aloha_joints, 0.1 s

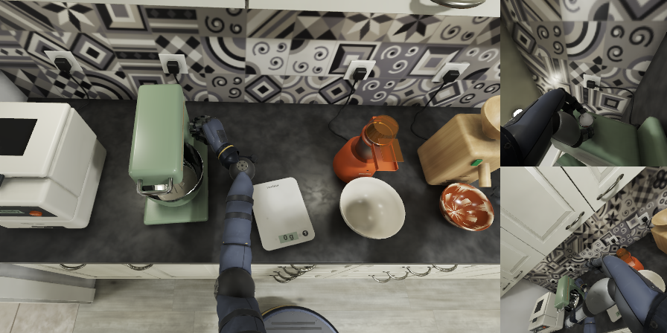R joints 110 44 -39 141 -99 89 -24, 332 -43 598, 29 93 -23, 93 -33 -15, 96, tips 15 -12 123, 21 106 124, 4 106 125, -13 107 122, -28 104 102. L joints 41 10 -12 53 -74 -44 47, 768 410 142, 37 82 -44, -79 3 -61, 15, tips 16 -26 124, 15 -67 125, 6 -44 65, -10 -41 58, -22 -41 53. Torso joints 829. Camera 258 268 895, 45 -4 -89, 0 -100 4
[0.708, 0.169, -0.213, 0.926, -1.300, -0.761, 0.824, 0.15, 0.016, -0.026, 0.124, 0.015, -0.067, 0.125, 0.006, -0.044, 0.065, -0.010, -0.041, 0.058, -0.022, -0.041, 0.053, 1.915, 0.773, -0.683, 2.453, -1.723, 1.557, -0.427, 1.00, 0.015, -0.012, 0.123, 0.021, 0.106, 0.124, 0.004, 0.106, 0.125, -0.013, 0.107, 0.122, -0.028, 0.104, 0.102, 0.829]

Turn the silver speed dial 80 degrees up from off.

[0.736, 0.168, -0.184, 0.961, -1.052, -0.765, 0.477, 0.00, 0.018, -0.057, 0.112, 0.021, -0.036, 0.113, 0.006, -0.044, 0.064, -0.010, -0.041, 0.057, -0.021, -0.041, 0.052, 1.914, 0.772, -0.685, 2.451, -1.725, 1.556, -0.429, 1.00, 0.015, -0.012, 0.123, 0.021, 0.106, 0.124, 0.004, 0.106, 0.125, -0.013, 0.107, 0.122, -0.028, 0.104, 0.102, 0.828]
